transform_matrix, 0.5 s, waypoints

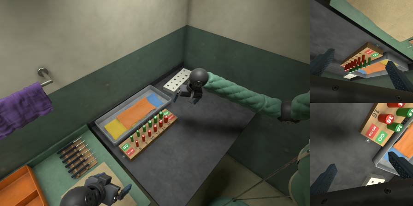R 653 -146 168, 27 1 -96, 68 71 20, 110. L 567 394 186, 23 -53 -82, 92 40 0, 110. Base. Camera 291 411 854, 51 -45 -73, -70 -71 -4
right matrix: -0.680 0.680 0.274 0.653 0.709 0.706 0.006 -0.146 -0.189 0.199 -0.962 0.168; gripper: 0.110
left matrix: -0.331 0.916 0.228 0.567 0.748 0.402 -0.528 0.394 -0.575 -0.004 -0.818 0.186; gripper: 0.110
base: 0.000 0.000 0.000

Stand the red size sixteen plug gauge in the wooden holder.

right matrix: -0.636 0.640 0.430 0.602 0.710 0.704 0.002 -0.242 -0.302 0.306 -0.903 0.185
left matrix: -0.325 0.917 0.230 0.568 0.753 0.398 -0.524 0.395 -0.572 0.003 -0.820 0.186
